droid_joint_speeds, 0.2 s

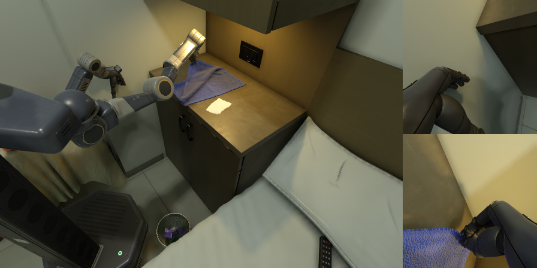R joints 29 90 -26 15 61 -65 -88, 764 -429 868, 45 -28 -85, 62 78 7, 0, tips 15 40 125, 23 53 127, 4 42 123, -13 48 121, -27 49 109. L joints -38 53 -1 82 -22 -103 28, 530 -74 799, 0 0 -100, -100 0 0, 96, tips 15 12 123, 21 -106 124, 4 -106 125, -13 -107 122, -28 -104 102. Torso joints 357. Camera -321 -631 1417, 69 10 -72, 14 -99 0

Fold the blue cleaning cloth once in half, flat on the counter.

[0.17, -0.11, 0.02, 0.39, -0.04, 0.00, 0.40, 1.00, 0.000, 0.000, 0.000, 0.000, 0.000, 0.000, 0.000, 0.000, 0.000, 0.000, 0.000, 0.000, 0.000, 0.000, 0.000, 0.00, 0.00, 0.00, 0.00, 0.00, 0.00, 0.00, 0.00, 0.000, 0.000, 0.000, 0.000, 0.000, 0.000, 0.000, 0.000, 0.000, 0.000, 0.000, 0.000, 0.000, 0.000, 0.000, 0.000]
